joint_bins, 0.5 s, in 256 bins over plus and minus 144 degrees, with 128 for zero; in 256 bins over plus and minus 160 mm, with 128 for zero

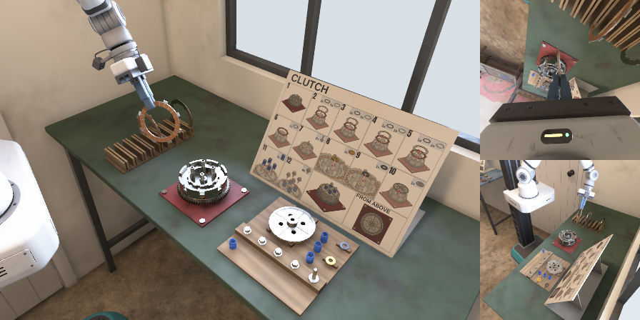R joints -35 32 116 -39 52 110, 478 161 200, 14 -51 -85, 72 64 -26, 2. Torso joints 590. Camera 188 -643 672, 45 64 -62, 82 -57 1

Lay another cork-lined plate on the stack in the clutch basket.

127 128 136 112 126 109 0 128
